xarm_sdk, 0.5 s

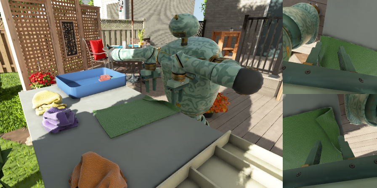R 369 -43 880, 2 10 -99, -100 3 -1, 40. L 357 144 873, -6 -1 -100, 100 -2 -6, 40. Base. Camera 975 620 1232, -58 -72 -39, -78 62 1
right.set_servo_cartesian([368.9, -43.3, 880.2, -179.3, 5.8, -91.4])
right.set_gripper_position(311)
left.set_servo_cartesian([357.4, 144.3, 872.9, -176.6, 0.7, 89.0])
left.set_gripper_position(310)
base.move(0.0, 0.0, 0.0)

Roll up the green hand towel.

right.set_servo_cartesian([354.5, -48.7, 884.7, -176.4, -0.3, -94.8])
left.set_servo_cartesian([334.4, 96.5, 854.9, -176.3, -0.3, 86.2])
base.move(0.0, -0.1, 0.0)
